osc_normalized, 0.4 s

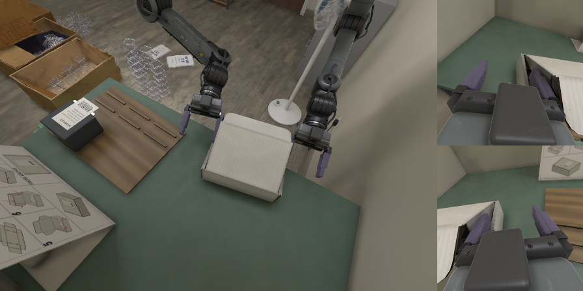R 424 -172 939, 95 -13 -29, -14 -99 0, 93. L 489 144 936, 92 -26 -29, -27 -96 1, 93. Base. Camera 770 -116 1457, -52 2 -85, -10 99 8

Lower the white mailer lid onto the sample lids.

[0.025, -0.033, 0.090, 0.000, 0.000, 0.000, -1.00, 0.032, 0.020, 0.088, 0.000, 0.000, 0.000, -1.00, 0.000, 0.000, 0.000]
